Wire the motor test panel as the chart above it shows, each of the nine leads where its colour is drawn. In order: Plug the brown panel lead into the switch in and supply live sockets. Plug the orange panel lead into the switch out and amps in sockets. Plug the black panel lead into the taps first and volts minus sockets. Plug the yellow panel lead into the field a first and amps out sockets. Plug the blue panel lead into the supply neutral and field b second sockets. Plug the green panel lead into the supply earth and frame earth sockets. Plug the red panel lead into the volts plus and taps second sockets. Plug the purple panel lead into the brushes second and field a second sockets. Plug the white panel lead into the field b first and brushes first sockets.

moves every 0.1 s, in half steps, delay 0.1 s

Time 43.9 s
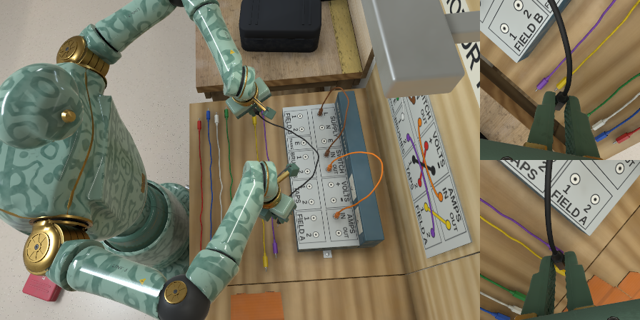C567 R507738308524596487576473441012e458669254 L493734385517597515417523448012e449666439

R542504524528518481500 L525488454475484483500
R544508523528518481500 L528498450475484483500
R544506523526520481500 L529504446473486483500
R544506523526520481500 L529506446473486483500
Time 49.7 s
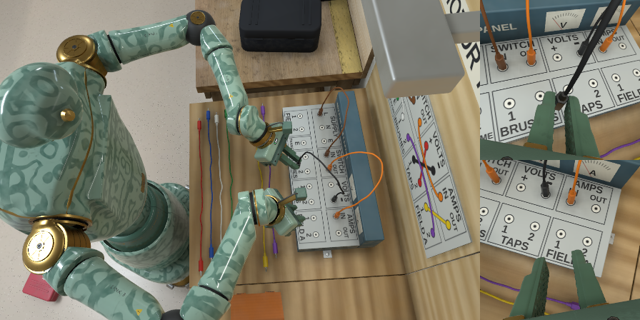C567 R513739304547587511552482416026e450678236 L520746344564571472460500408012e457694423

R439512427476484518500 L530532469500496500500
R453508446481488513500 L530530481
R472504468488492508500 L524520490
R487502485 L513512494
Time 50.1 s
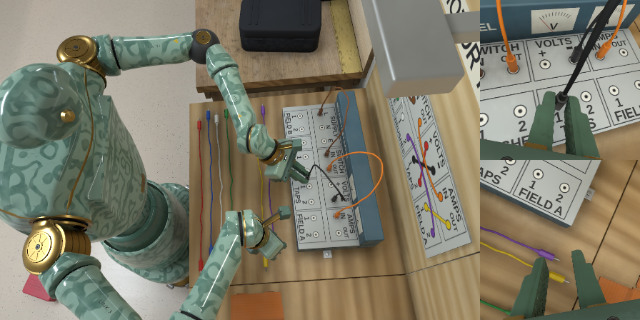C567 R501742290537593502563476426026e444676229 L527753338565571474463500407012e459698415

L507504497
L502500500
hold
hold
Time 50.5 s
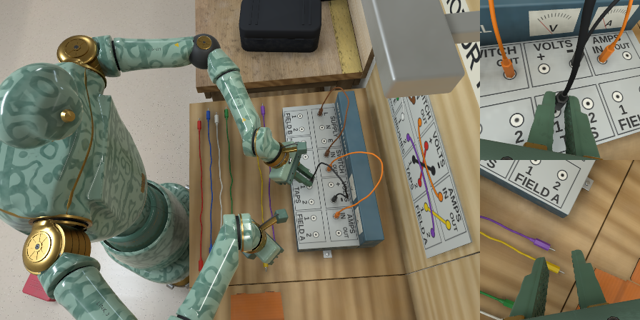C567 R501742289536593501563476426026e443676229 L528754338565571474463500407012e459699414

hold
hold
hold
L498500500
L498504500498500500500
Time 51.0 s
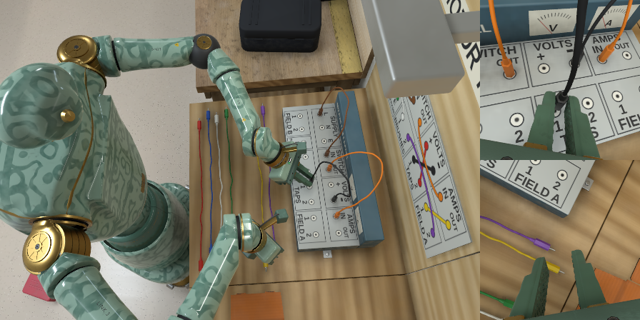C567 R501742289536593501563476426026e443676229 L528754338565571474463500407012e459699414

L498508500
L500510500
L498512500
L498514500
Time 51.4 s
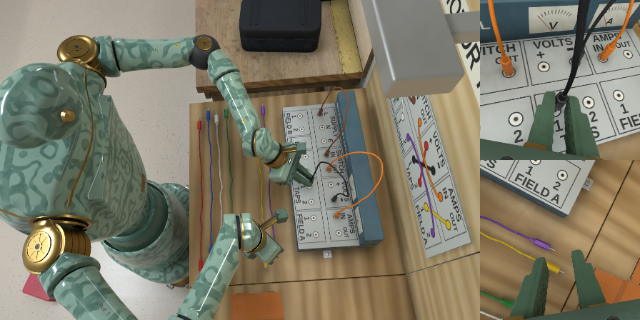C567 R501742289536593501563476426026e443676229 L528756338565571473463500407012e458701414

L498518500
L500522500
L498526500500500502500
L498528500
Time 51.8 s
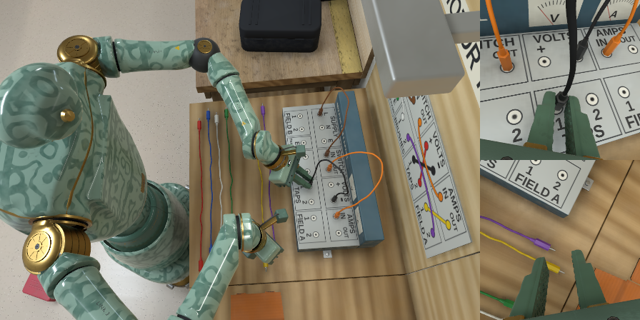C567 R500742289536593501563476426026e443676229 L528760338566571473463500407012e458703413

L498530500501500504500
L498524500
L498526500
R502500498500500502500
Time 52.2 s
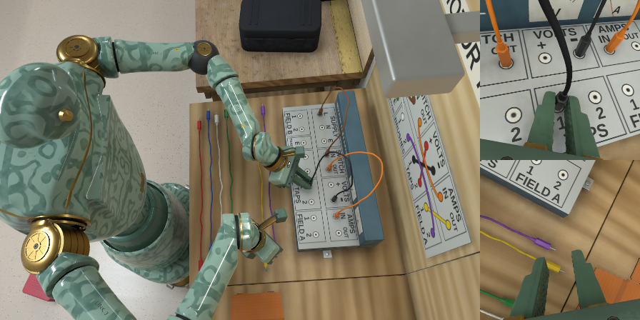C567 R500742289536593501563476426026e443676229 L528762338566570473463500407012e458704413

hold
hold
L498514500
L498504500e505488497
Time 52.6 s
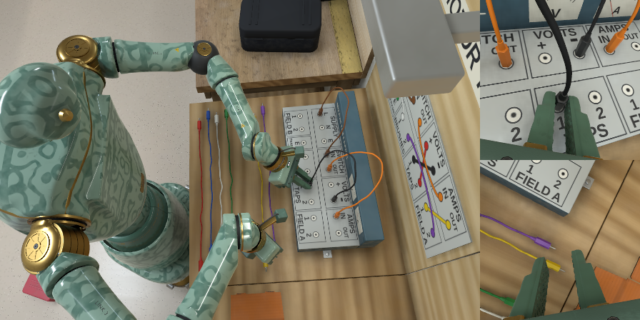C567 R500742289536593501564476426026e443676229 L528762338566570473463500407012e458704413

R502500500 L498502500
L498500500502500502514
hold
hold
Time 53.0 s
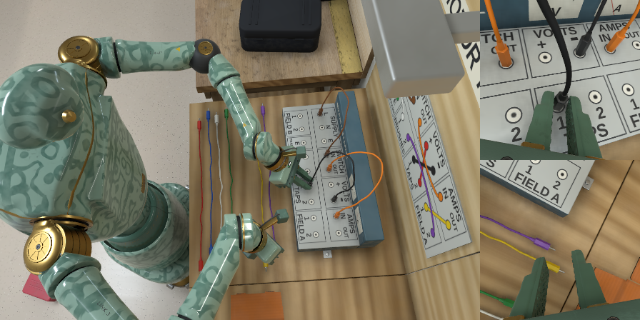C567 R501742289536593501564477426026e444676229 L528762338565572474463500407026e458703413

hold
hold
R498502500496496501500e505492507 L491492502
R496506501491492506500 L482482507502502502500
R493508503484488511500 L469466514505504505500
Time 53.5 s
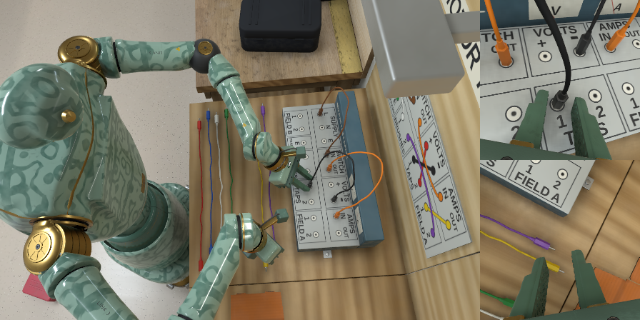C567 R500742289535594500565476428026e445675230 L527761338564572474463500407026e458702415

R492510500479484514500 L457454520511506506500
R490514500476482518500 L448454525516512511500
R490514500474480517500 L450460529521516516500
R489514502472480517500 L457476534527516519500
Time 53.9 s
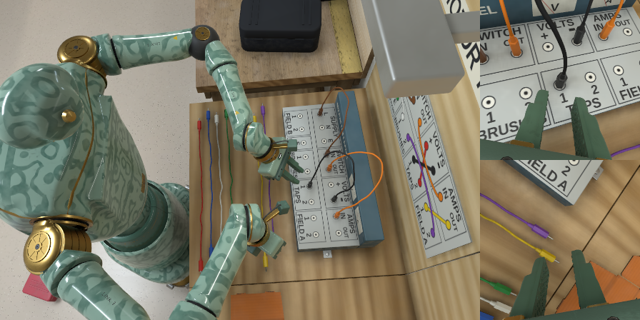C567 R499745289524596488576474441026e450673238 L517751343558578477456505410026e458692421

R490514500472480519500 L464490540529518520500
R492512500474480519500 L471502545529518520500
R492512500474480517500 L474508548529518520500
R492512500472480517500 L474510548529518520500
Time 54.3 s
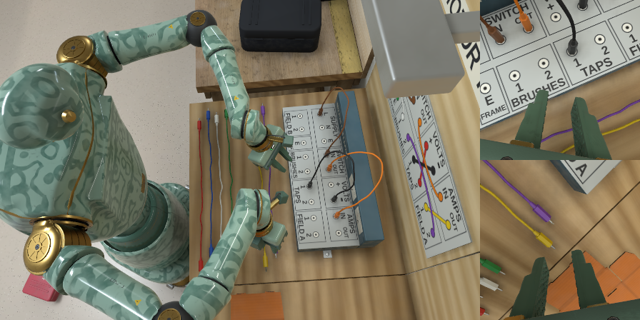C567 R497748290514595471588475459026e456672248 L510750352543589487443516419026e458685424

R492512500472480519497 L474508548529518520500e498476500
R492510500474480519500 L476508548529518520500
R492510500474480517500 L475506546529518520500
R492512500474480517500 L474508548529518520500
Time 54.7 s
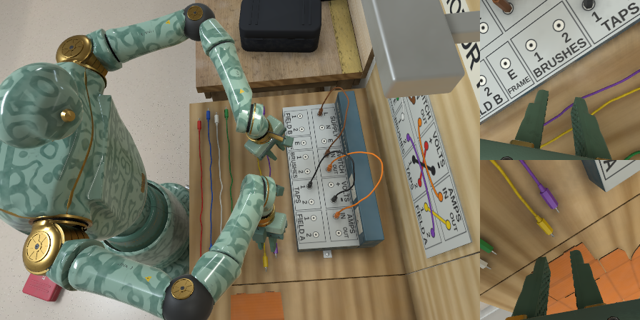C567 R495750290506588453596482478023e461673259 L505752362529596502430522432026e457681424

R494514501474480517500 L476506548527518519500
R494520501477482516500 L476506548529518520500
R496530499479484514500 L476504548529518520500
R496544497481486513500 L474504548529518520500
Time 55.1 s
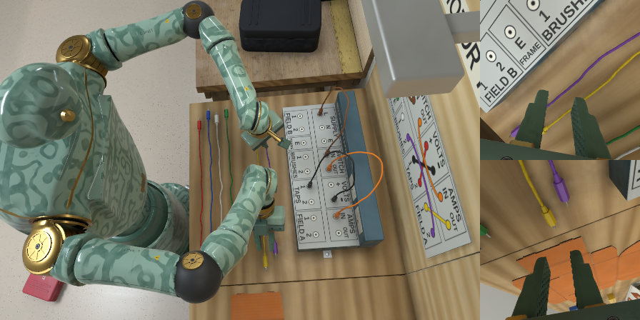C567 R494755290503579438600492495023e464677270 L499753373515597519418523448026e457679423

R498550500484488509500 L476504548529518520500
R498544500489490506500 L478504549529518520500
R498532500493494505500 L478504549527518519497
R498518498 L476504548527518517500
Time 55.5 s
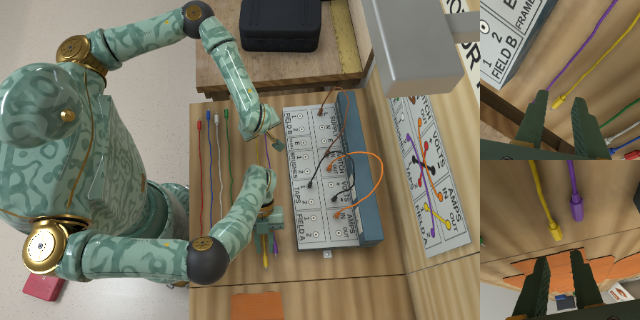C567 R494764289503572430600499504023e465685276 L494754384505592538408519465025e458678422

L477504546529518518500
R498500500500500500500 L480508541529518520500
L483518535527518519500
L489534524523516517500
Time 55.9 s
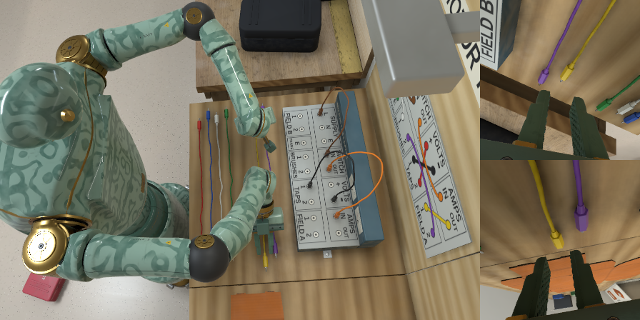C567 R494766289503571429600500504023e465686276 L490756393499583556402511482023e458679419

L495546513522514514500
L497546506520512512500
L498538502515510509500
L500524502509506506500
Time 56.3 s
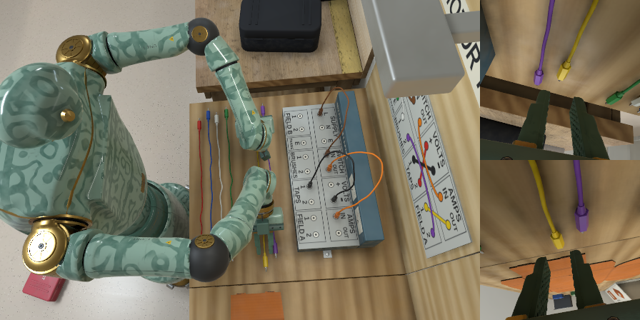C567 R494766289503571429600500504023e465686276 L489765396497573568400502493023e460687411

L500512502
hold
hold
hold
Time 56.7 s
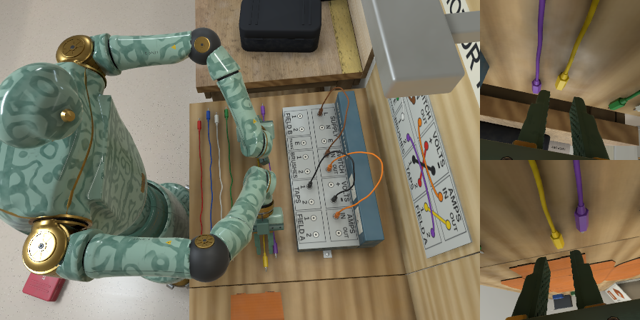C567 R494766289503571429600500504023e465686276 L489768396497571570400500495023e460689410

hold
R499510494 L498510508500502500500
R500520488 L497520514
R499530482500502500500 L498530520
R500534480 L500532522
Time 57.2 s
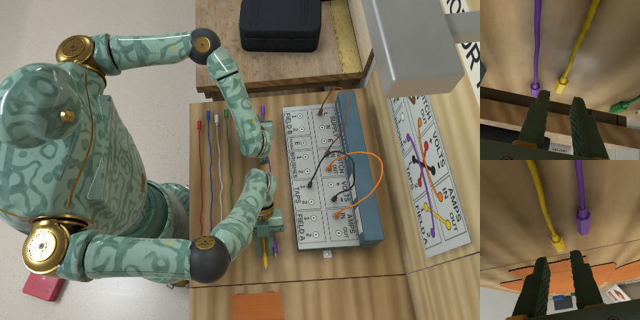C567 R494769287503571429600500504023e465689275 L489771398497571571400500496023e460692412

R499526484 L499526518
R498516489e498520487 L498514510
Re498516489
hold
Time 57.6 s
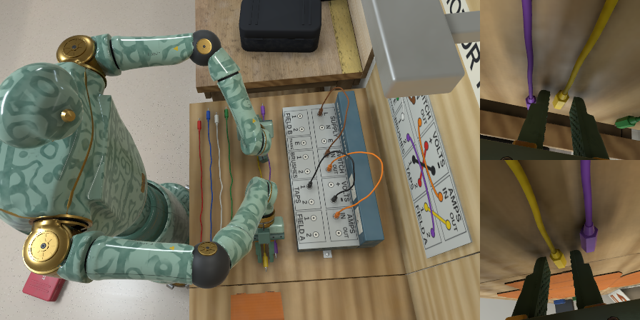C567 R494774284502571429600500503023e464693272 L489776402497571571400500496023e459695413

L500500500
hold
R500500500500500500477 L500500500500500500477
hold
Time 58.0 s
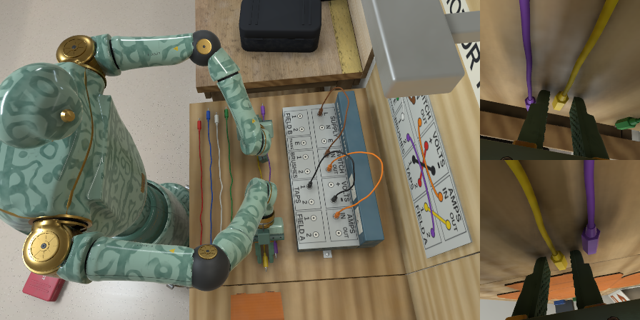C567 R494774284502571429600500503023e464693272 L489776402497571571400500496021e459695413

hold
hold
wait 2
R499488504505502497500 L501488496496498497500
R500474508509506494500 L499476494493494495500
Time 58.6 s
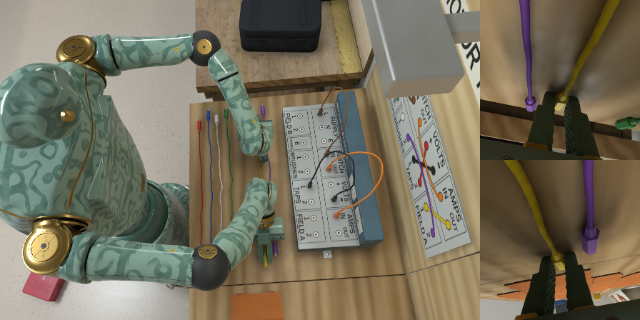C567 R494774285502572430600499503012e464692272 L489775401497571570400500496012e459694413

R499454514516510491500 L498458487487492491500
R501440518521514488500 L499444484482490488500
R507436518525516485500 L502436478478486486500
R511440514527518485500 L506436471476484485500
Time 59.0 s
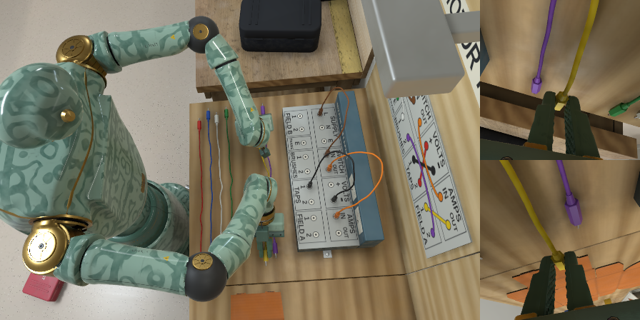C567 R495762288504581442599490493012e463682265 L489764398499580560401508487012e459684419

R518448510527520485500 L509440463476486485500
R524454505528520483500 L512444458476486485500
R526458503528518483500 L515446454474484485500
R528458503528518483500 L515446452472484484500
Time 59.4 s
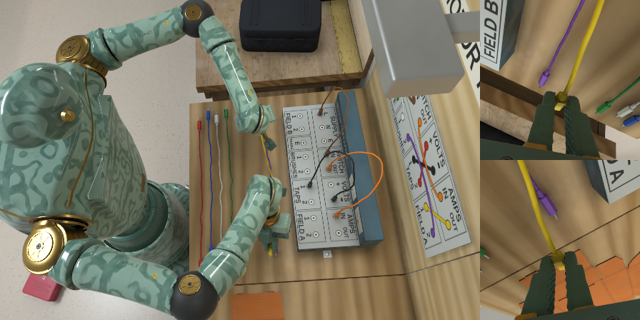C567 R500752290507591460595481475012e460676255 L492752389503590544405516473012e457675423

R528458503530518483500 L518446450473484483500
R528456503530518481500 L518446450475484483500
R530458504528518481500 L518446450475484483500
R530462504528518483500 L518448450473484483500
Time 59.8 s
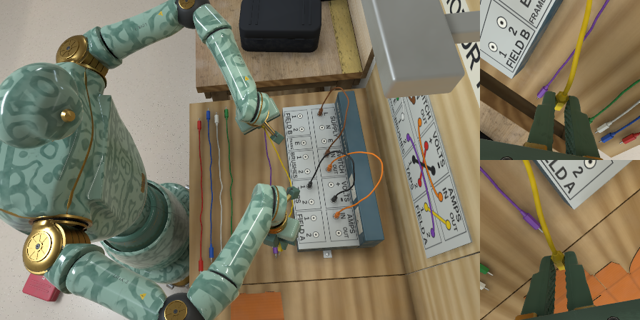C567 R506743290516596479588476458012e455674246 L496740378511596527412521458012e456669424

R532468504530518483500 L518456448473484483500
R534478504530518481500 L519466445473484483500
R538492505528518481500 L520482439475486483500
R542504506528518483500 L520496437475486483500
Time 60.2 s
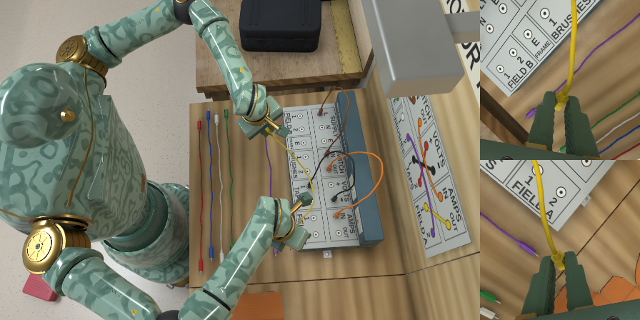C567 R514738291527596497577477441012e452676239 L501733365521597509421523444012e455668423

R544506506530518483500 L521504435473484483500
R542506506530518481500 L521506435473484483500
R542506504528520481500 L521506435473484483500
R542508504528520481500 L521506435473486483500
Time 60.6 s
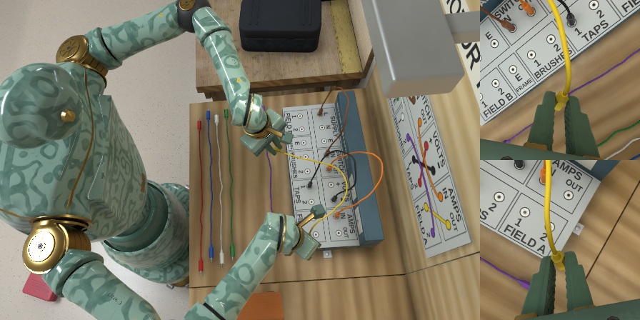C567 R524740293540591513565482426012e450682236 L506734351533594494431520430012e457672419

R544508506528518483500 L521506435473486483500
R543512508528516483500 L521504435473484483500
R542518512525514485500 L522508439473484483500
R544528517521512486500 L524510441473484483500
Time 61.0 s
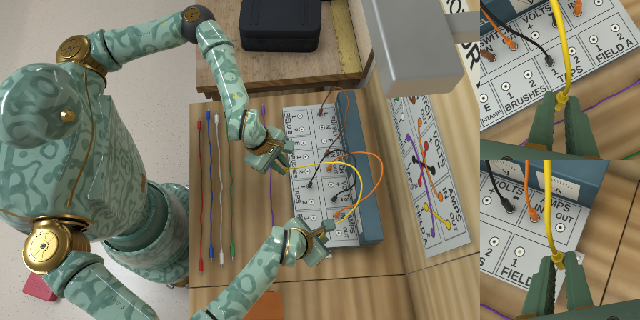C567 R534743294553581525553491416012e449689235 L511735337547586480443513419012e459677414

R545534521519512487500 L525518454473484481500
R545536521516512489500 L527526466475486481500
R539532522514510490500 L525530478476488485500
R531526518511506494500 L521528488480490488500
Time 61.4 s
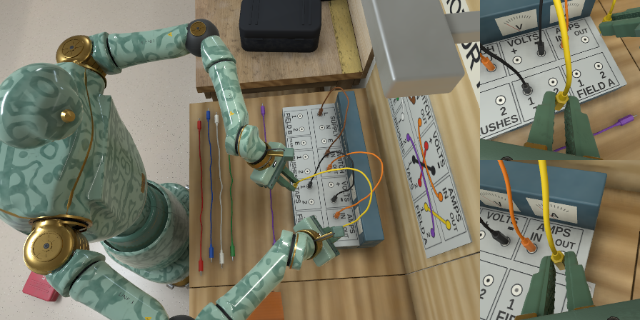C567 R543750299561573530546498411012e452696240 L517740329559575471453503412012e460685411

R518516510507504495500 L513518494487492491500
R507508505 L507508497495496495500
R502502502
hold
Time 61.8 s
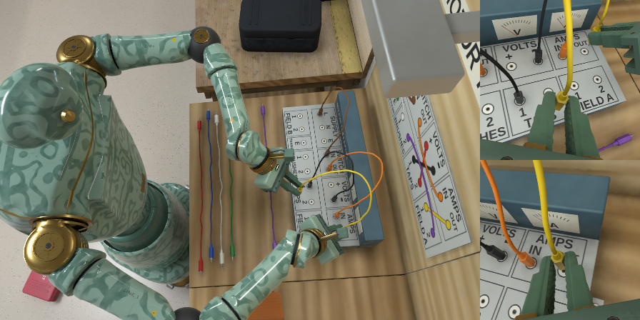C567 R546752300564571531544500410012e453699242 L519743328564571469456500410012e460690411

hold
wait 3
R500496502
Re502492500
hold
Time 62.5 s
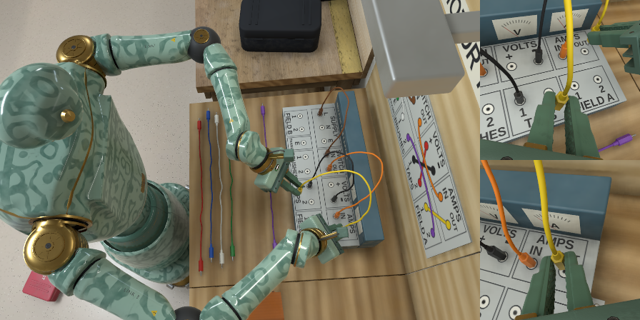C567 R546752300563571531544500410012e454698243 L519743328564571469456500410012e460690411

hold
hold
R498502500
R498506500
R498510500
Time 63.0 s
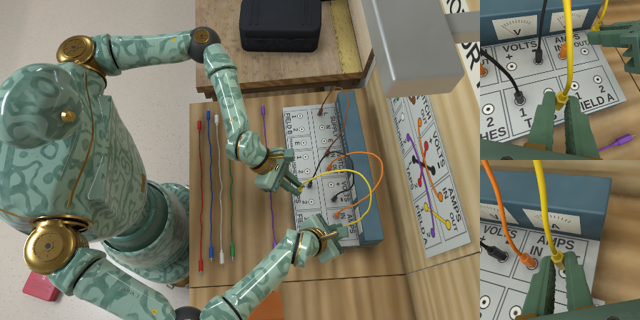C567 R546753300563571531544500410012e454698243 L519743328564571469456500410012e460690411

R498514500
R498516500
R498514502
R498516500
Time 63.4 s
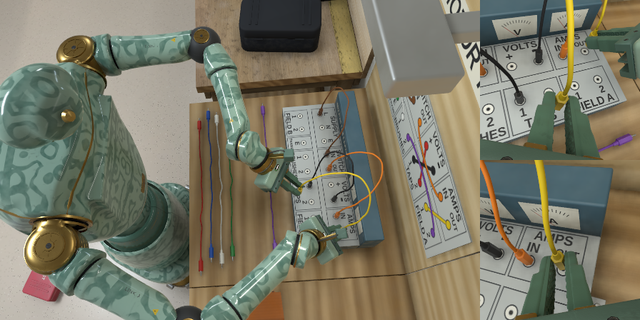C567 R546756300563571531544500410012e454700243 L519743328564571469456500410012e460690411

R498522500
R498526498500502502500
R498530498
R498530498497500504500
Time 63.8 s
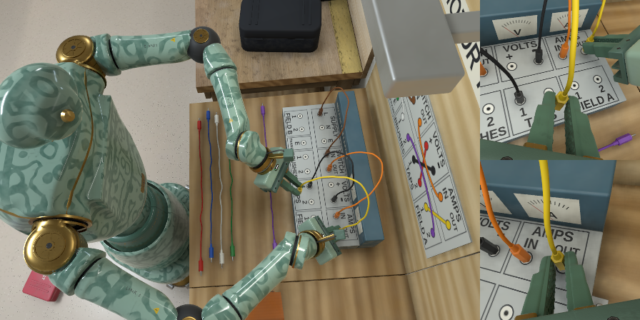C567 R546759300564570531544501410012e453702244 L518743328564571469456500410012e460690411

R498532498
hold
hold
hold
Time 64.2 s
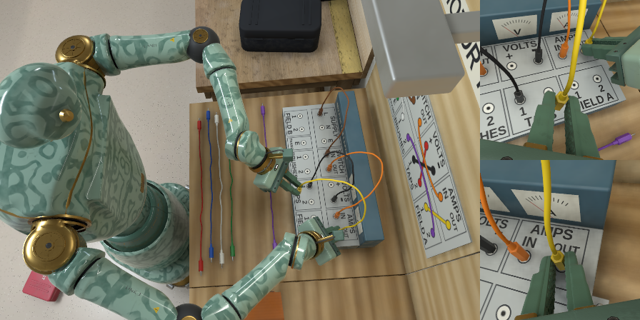C567 R546760300564570532544500410012e453703244 L518743328564571469456500410012e460690411

R498512498
R498502498
R498500498
R498500498497500504514
hold
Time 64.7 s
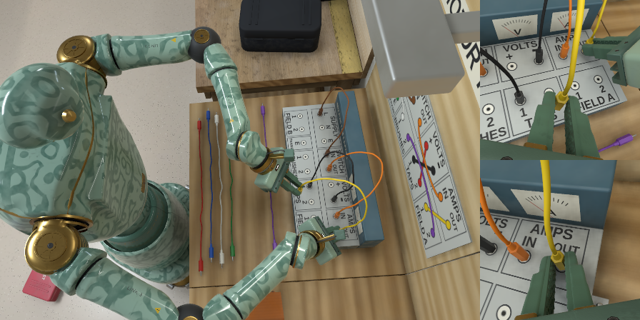C567 R546760300563571531544500410012e454702244 L519743328563571469456500410012e460690411

hold
hold
R498496500
R493490497
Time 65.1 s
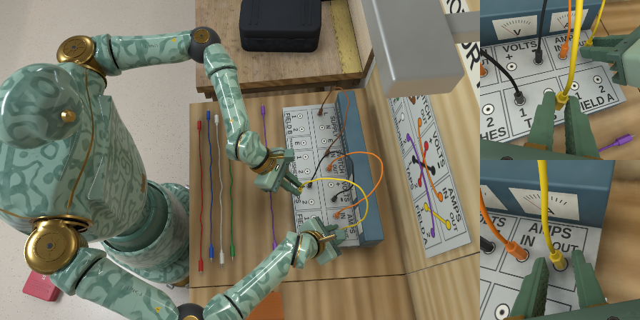C567 R546760300562572530544500410026e454702244 L519743328564571469456500410012e460690411

R483480493
R468464486495496503500
R453450479493494505500
R442438473488492508500e473450452
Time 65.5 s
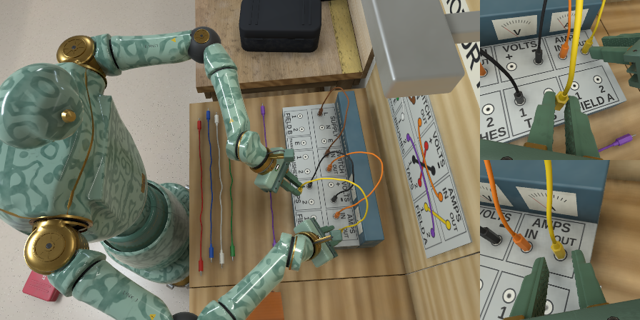C567 R539753297561574530546498411026e450697237 L519743328563571469456500410012e460690411

R435432469484490509500e470444454
R424438469481488513500e468448457 L498500498
R415452473479486514500e468456463 L501502494
R404474481475482515500 L506508479500504500500
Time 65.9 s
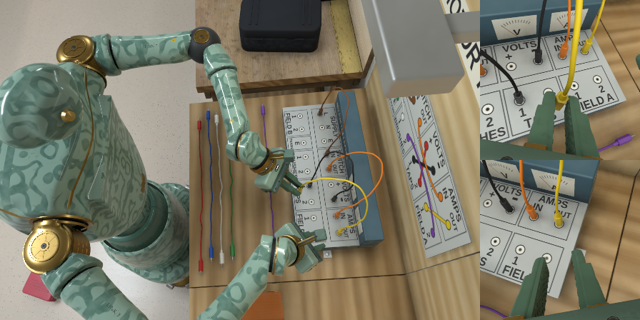C567 R524740290552582524553490416026e443686228 L519743327564571469456500410012e460690411

R394494488472482517500 L512516461500508500500
R388506491472482517500 L519524453498508500500
R387512492474482517500 L527532454498508500500
R405510494477486516500 L531532465
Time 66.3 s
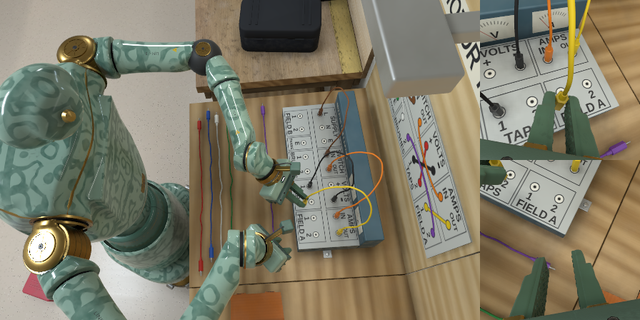C567 R500740288540591513565481427026e438682222 L523749318561571465451500413012e460694401

R426508494481488513500 L531532475500502498500
R454506497488492510500 L523524486
R478504500 L514514492
R492500500
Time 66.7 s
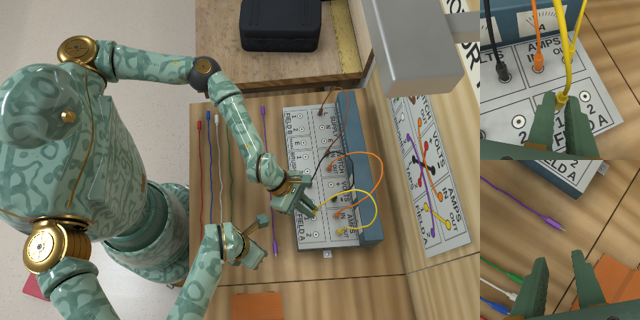C567 R490742287534594506571479432026e436681221 L529754314561571465450500413012e459699394

hold
L498498500
hold
hold
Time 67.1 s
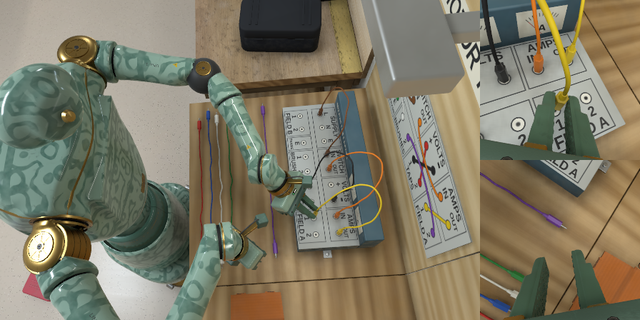C567 R489742287533594506571479432026e436681221 L529754314562571465450500413012e459699394

L500502500
L500504500
L500508500500500502500
L500510500
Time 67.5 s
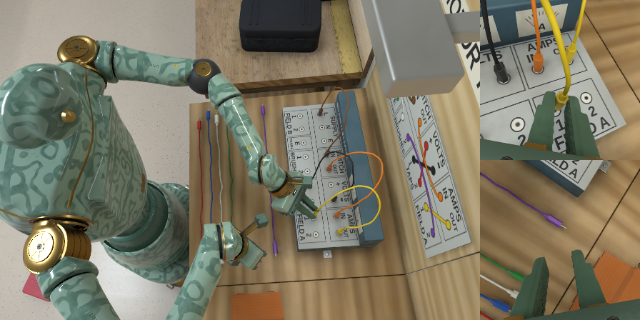C567 R489742287533594506571479432026e436681221 L529756314561571465450500413012e459699393

L500512500
L498514500
L498518500e499504496
L500522502e497506493
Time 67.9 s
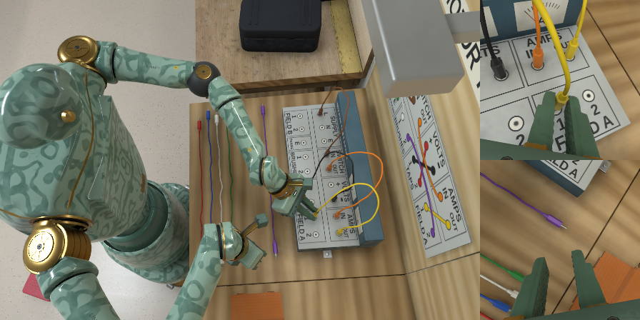C567 R489742287533594506571479432026e436681221 L529759314561571465450500413012e459701393

L500526500500500502500
L500528500
L500528500502500502500
L500526500
